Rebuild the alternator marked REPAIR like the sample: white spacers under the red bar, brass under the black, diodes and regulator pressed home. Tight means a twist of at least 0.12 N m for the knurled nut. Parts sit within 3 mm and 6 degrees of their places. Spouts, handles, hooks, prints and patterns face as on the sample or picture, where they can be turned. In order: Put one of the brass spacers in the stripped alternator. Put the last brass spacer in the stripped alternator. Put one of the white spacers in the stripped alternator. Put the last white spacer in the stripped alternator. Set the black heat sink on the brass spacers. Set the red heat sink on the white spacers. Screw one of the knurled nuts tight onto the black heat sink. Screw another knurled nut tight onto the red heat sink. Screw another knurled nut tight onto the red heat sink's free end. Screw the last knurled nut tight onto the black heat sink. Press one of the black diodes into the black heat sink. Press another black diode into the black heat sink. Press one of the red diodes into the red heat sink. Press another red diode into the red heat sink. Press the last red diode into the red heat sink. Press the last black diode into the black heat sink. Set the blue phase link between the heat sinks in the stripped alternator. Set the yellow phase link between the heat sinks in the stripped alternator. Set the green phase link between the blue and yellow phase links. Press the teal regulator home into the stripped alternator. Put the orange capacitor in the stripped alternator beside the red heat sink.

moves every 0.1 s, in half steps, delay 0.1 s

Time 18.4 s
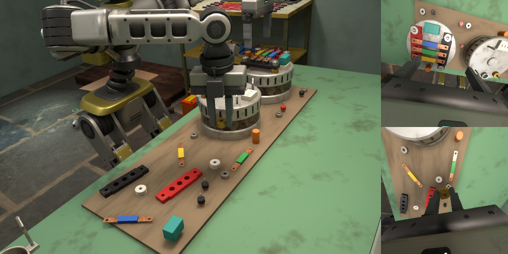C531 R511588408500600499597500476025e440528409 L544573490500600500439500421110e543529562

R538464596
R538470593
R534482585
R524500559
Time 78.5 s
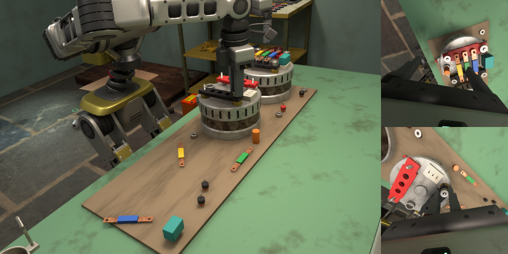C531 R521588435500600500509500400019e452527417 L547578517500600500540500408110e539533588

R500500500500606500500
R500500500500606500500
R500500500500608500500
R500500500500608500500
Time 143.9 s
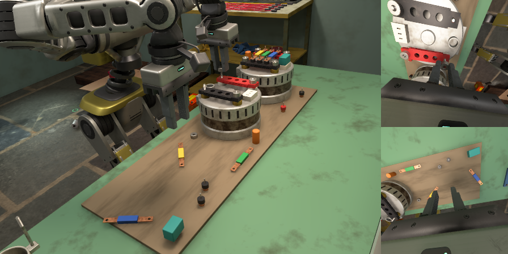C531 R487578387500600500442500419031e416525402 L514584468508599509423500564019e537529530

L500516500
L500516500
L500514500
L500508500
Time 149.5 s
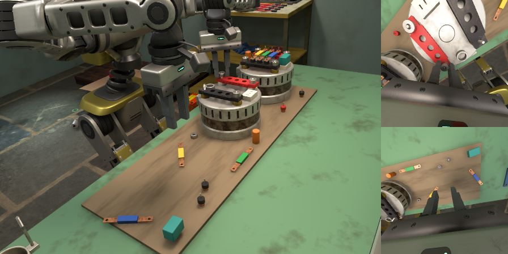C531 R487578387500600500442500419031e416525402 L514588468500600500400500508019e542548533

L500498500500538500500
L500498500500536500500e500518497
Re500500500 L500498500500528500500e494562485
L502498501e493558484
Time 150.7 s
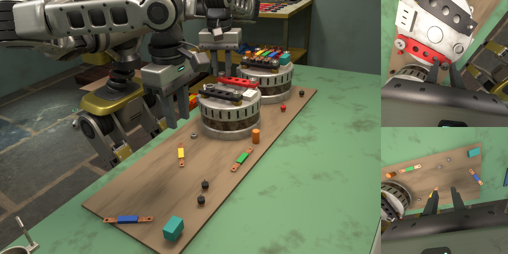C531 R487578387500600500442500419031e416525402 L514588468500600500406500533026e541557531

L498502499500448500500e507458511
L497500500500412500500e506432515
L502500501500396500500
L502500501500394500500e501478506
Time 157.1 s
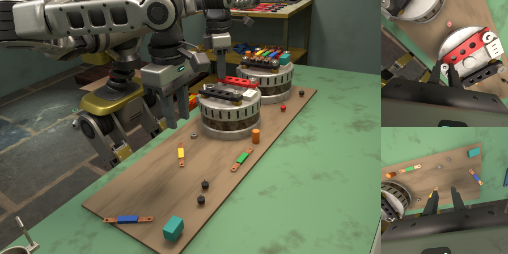C531 R487578387500600500442500419031e416525402 L514588468500600500474500403018e542545534

L502498501500606500500
L503498500500606500500
L503498500500606500500
L503498500500606500500
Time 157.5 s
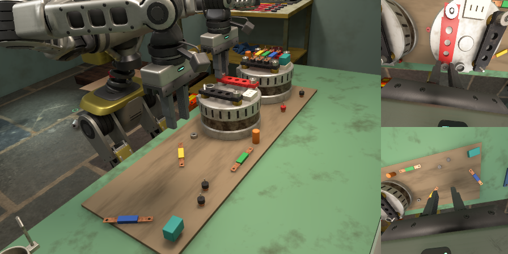C531 R487578387500600500442500419031e416525402 L514588468500600500413500451018e542547533

L502498501500602500500
L502498501500590500500
L500498500500576500500
L500498500500566500500e499526494
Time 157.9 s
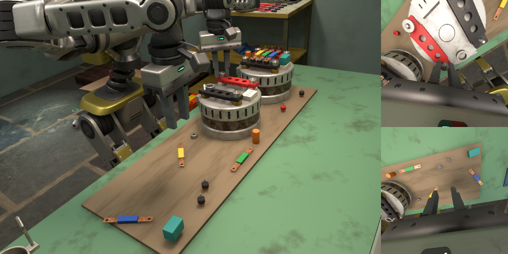C531 R487578387500600500442500419031e416525402 L514588468500600500400500510018e542548533

L500498500500542500500e499532494
L502498501500516500500
hold
hold
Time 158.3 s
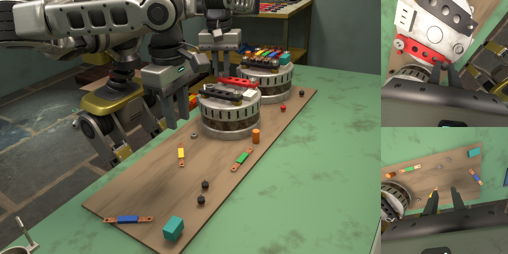C531 R487578387500600500442500419031e416525402 L514588468500600500406500534018e542552532

L500498500500500500510
L500498500500500500508
L500498500500494500500
L498500499500460500500e502468510
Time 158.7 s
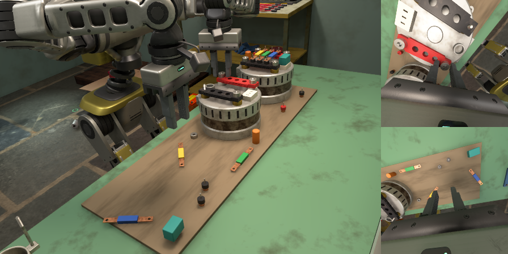C531 R487578387500600500442500419031e416525402 L514588469500600500406500534026e542552532

L498502499500420500500e503452513
L500500500500400500500
L502500501500394500500
L502500501500394500500
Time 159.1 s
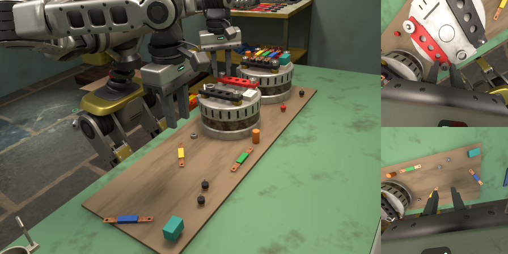C531 R487578388500600500442500419031e416525402 L514588468500600500406500467026e542545534

L500498500500394500500
L500500500499394502500e499486502
L500500500500394500500
L500500500500394500500
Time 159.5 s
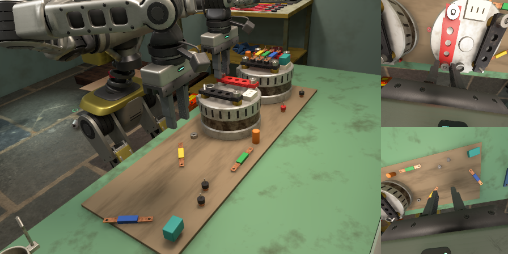C531 R487578387500600500442500419031e416525402 L514588468500600500449500414026e542543534

L498500499498394499500
L500500500498394499500
L500500500500394500500
L500500500499394502500
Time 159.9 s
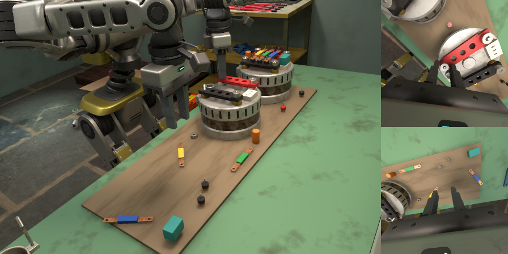C531 R487578387500600500442500419031e416525402 L514588468500600500525500403026e542542534

L500500500499394502500
L500500500500394500500
L500500500500396500500
L500500500500396500500
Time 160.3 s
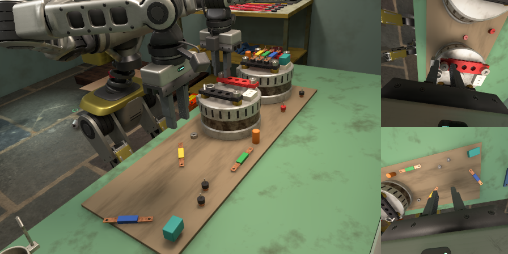C531 R487578387500600500442500419031e416525402 L514588468500600500586500450026e542540535

L500500500500394500500e499484504
L500500500500394500500
L500500500500394500500
L500500500500394500500
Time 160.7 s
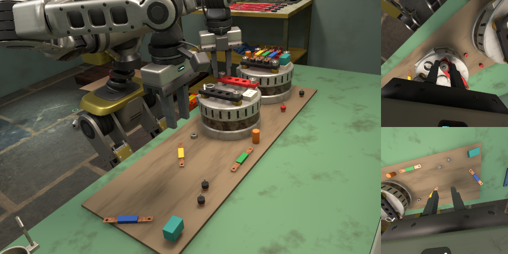C531 R487578387500600500442500419031e416525402 L514588468500600500597500526026e542537535

L500500500500394500500
L500500500500394500500
L500500500500394500500
L500500500500394500500e496480502
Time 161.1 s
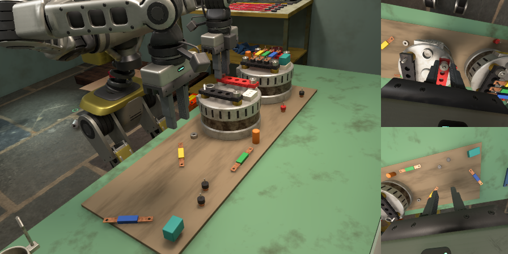C531 R487578387500600500442500419031e416525402 L514588468500600500541500591026e541535535

L500500500500394500500
L500498500500394500500
L500500500500394500500
L500500500500394500500
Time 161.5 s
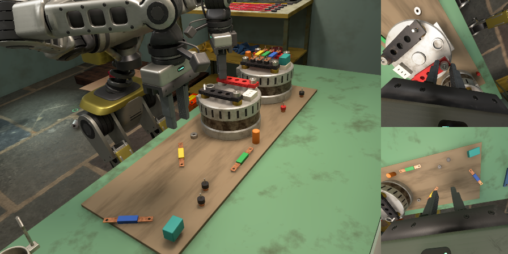C531 R487578387500600500442500419031e416525402 L514588468500600500473500596026e540531536

L500500500500400500500
L500500500500434500500
L500500500500474500500
hold
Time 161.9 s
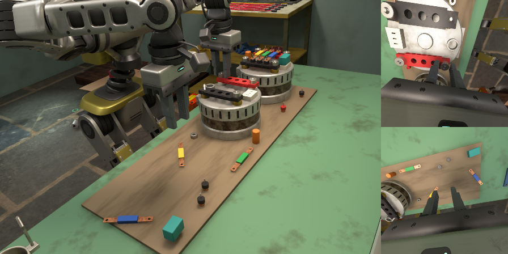C531 R487578387500600500442500419031e416525402 L514588468500600500424500565026e540529536

L500500500500502500488
hold
hold
L500500500
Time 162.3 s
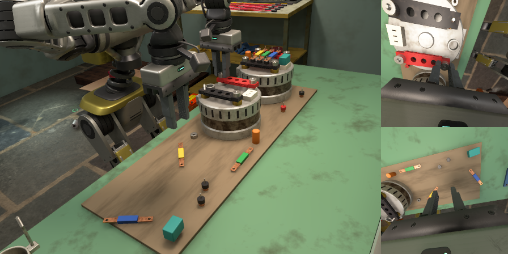C531 R487578387500600500442500419031e416525402 L514588468500600500424500565019e540529536

hold
L500500500500500500493
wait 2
L500500500500544500500
L500500500500588500500
L500500500500604500500
L500500500500604500500
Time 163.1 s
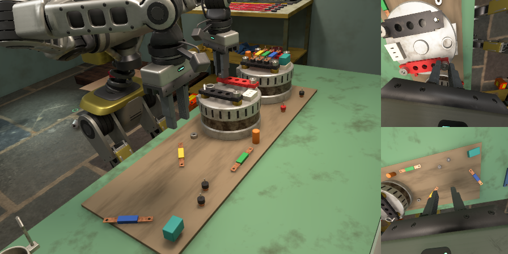C531 R487578387500600500442500419031e416525402 L514588468500600500466500594019e540532536

L500500500500604500500
L500500500500606500500
L499500502500606500500
L499500502500606500500e502506501
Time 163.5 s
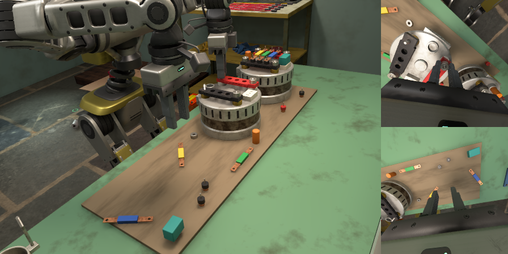C531 R487578387500600500442500419031e416525402 L514588468500600500542500591019e541535535

L499500502500606500500
L500500503500606500500
L500500503500606500500
L500500503500604500500
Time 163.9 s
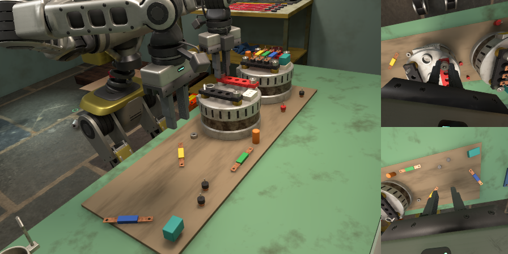C531 R487578387500600500442500419031e416525402 L514588468500600500597500524019e542537535

L500500503500604500500
L500498503500606500500
L500498503500606500500
L502498501500606500500
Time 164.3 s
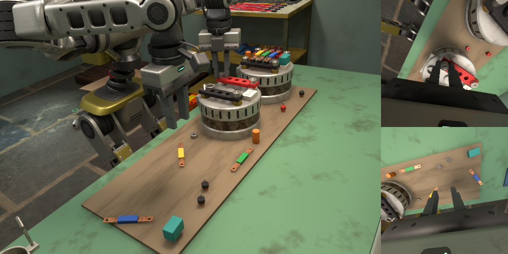C531 R487578387500600500442500419031e416525402 L514588468500600500590500457019e542540535

L502498501501606498500
L502498501500606500500
L502498501500606500500e502502504
L502498501500604500500
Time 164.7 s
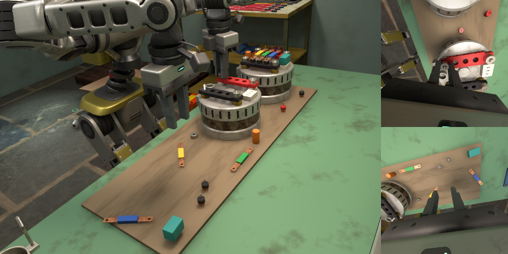C531 R487578387500600500442500419031e416525402 L514588468499600500533500406019e542542534

L502498501500604500500
L502498501500606500500
L502498501500606500500
L502498501500606500500
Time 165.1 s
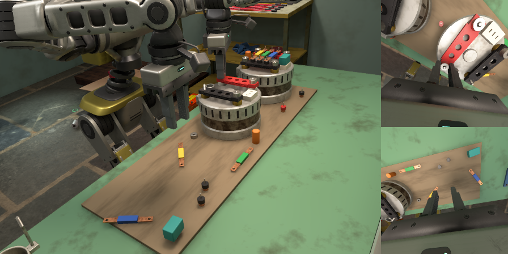C531 R487578387500600500442500419031e416525402 L514588468499600500448500415019e542544534

L502498501500606500500
L502498501500604500500
L502498501500604500500
L502498501500606500500
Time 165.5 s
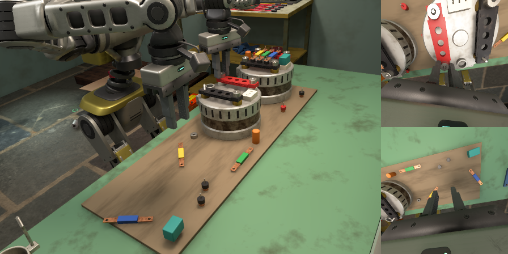C531 R487578387500600500442500419031e416525402 L514588468500600500403500476019e542546534

L500498500500606500500
L500498500500598500500
L500498500500562500500
L500498500500524500500
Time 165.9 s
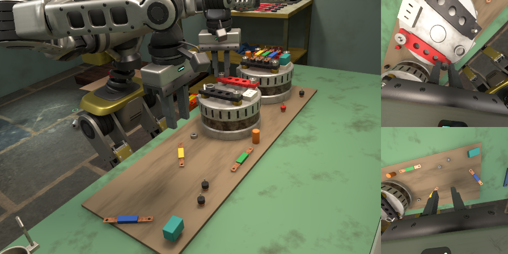C531 R487578387500600500442500419031e416525402 L514588468500600500405500531019e542547533

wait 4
L500496500
hold
hold
L500496500500500500510
L500496500500500500507
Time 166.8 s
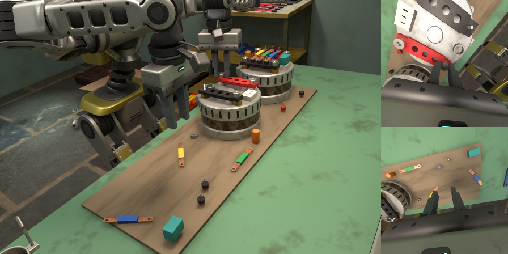C531 R487578387500600500442500419031e416525402 L514588468500600500406500533028e542547533

hold
hold
L500502500500474500500e500492503
L500500500500432500500
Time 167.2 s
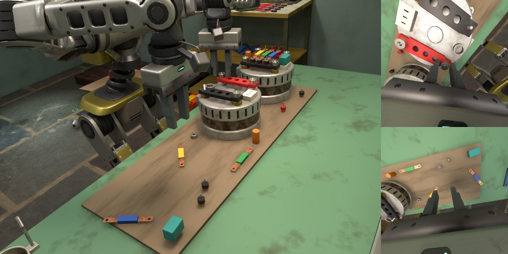C531 R487578387500600500442500419031e416525402 L514588468500600500402500520026e542546533

L500500500500402500500
L500500500500392500500
L500500500500390500500
L500500500500390500500
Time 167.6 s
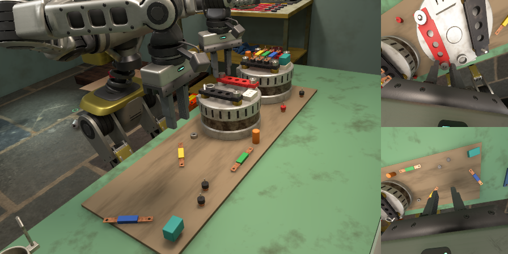C531 R487578387500600500442500419031e416525402 L514588468500600500412500452026e542545534

L500500500500390500500
L500500500500390500500
L500500500500390500500
L500500500498390499500e501486506
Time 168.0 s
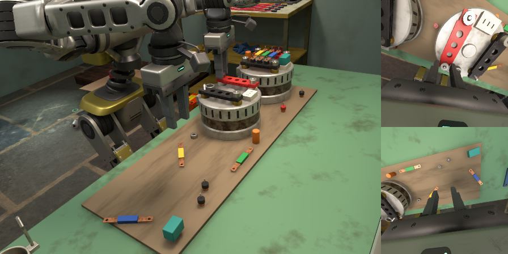C531 R487578387500600500442500419031e416525402 L514588468500600500486500401026e542544534

L500500500498390499500
L500500500500390500500
L500500500499390502500
L500500500499390502500
